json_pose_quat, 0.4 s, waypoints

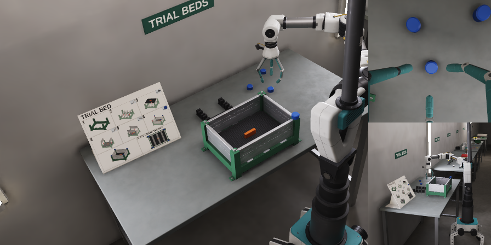R 585 -274 87, 0 1 -100, -41 -91 -1, 74, tips 0 -44 199, 37 21 199, -37 21 199. Base. Camera -549 1071 1368, 63 -42 -66, -65 -75 -14
{"arm": {"position": [0.585, -0.274, 0.087], "rotation": [0.005, -0.978, 0.211, -0.001], "gripper": 0.074, "thumb": [0.000, -0.044, 0.199], "index": [0.037, 0.021, 0.199], "middle": [-0.037, 0.021, 0.199]}, "base": [0.000, 0.000, 0.000]}

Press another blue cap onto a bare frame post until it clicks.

{"arm": {"position": [0.590, -0.279, 0.058], "rotation": [0.001, -0.976, 0.216, -0.001], "thumb": [0.000, -0.043, 0.199], "middle": [-0.038, 0.021, 0.199]}}
